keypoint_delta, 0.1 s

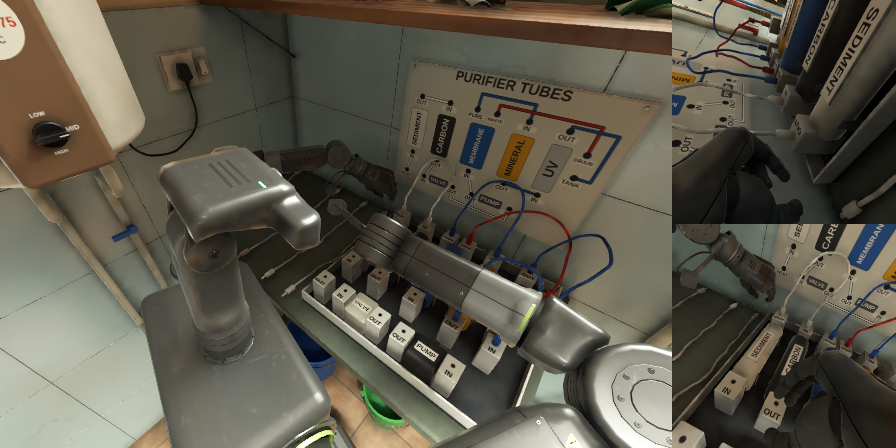R 76 493 455, -24 95 20, 63 -1 78, 30, tips 15 24 125, 24 69 125, 6 70 125, -10 40 66, -21 39 60. L 159 560 795, 41 81 43, -80 9 59, 11, tips 16 -29 125, 15 -65 125, 6 -44 74, -10 -40 66, -21 -39 59. Base. Camera 1569, 0 65 76, 100 0 0

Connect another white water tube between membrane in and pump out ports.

R480512529498498508493498500t500500500i500500500r500500499l500500500 L492541515520479515510483516t500499500i500500500m500500500r500500500l500500500 B500500500
